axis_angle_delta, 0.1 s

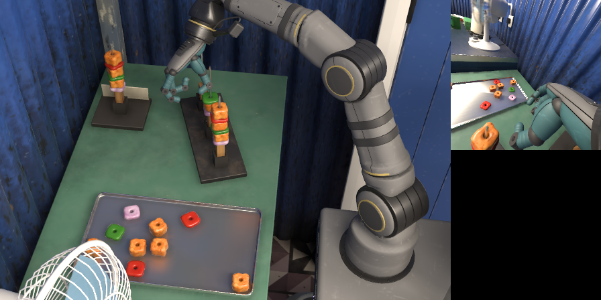R 456 -138 971, -24 33 -91, 82 57 0, 24, tips 13 14 91, 13 64 92, 6 37 62. Base. Camera 260 753 1814, 10 -67 -74, -99 -14 0

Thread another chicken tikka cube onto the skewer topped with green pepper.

position: 1.6 5.6 -4.0; rotation: -0.01 -0.01 1.00 3.0; gripper: 2.4; thumb: 0.1 -0.1 0.0; index: 0.0 0.0 0.0; middle: 0.0 0.0 0.0
base: 0.0 0.0 0.0
